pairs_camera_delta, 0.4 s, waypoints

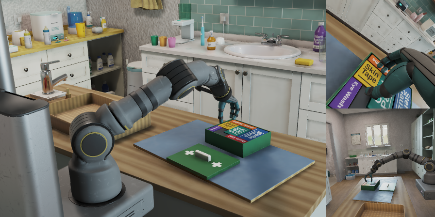R 233 35 1523, -2 91 42, 76 -25 60, 45, tips 13 10 105, 18 69 106, 3 67 106. Base. Camera 657, -3 -94 -34

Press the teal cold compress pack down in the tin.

position x=+40 y=-4 z=+9 rotation rx=-2.2 ry=+1.0 rz=-2.6 grip=-14 thumb thumb_x=+0 thumb_y=+6 thumb_z=+0 index index_x=+0 index_y=-8 index_z=+0 middle middle_x=+0 middle_y=-9 middle_z=+0
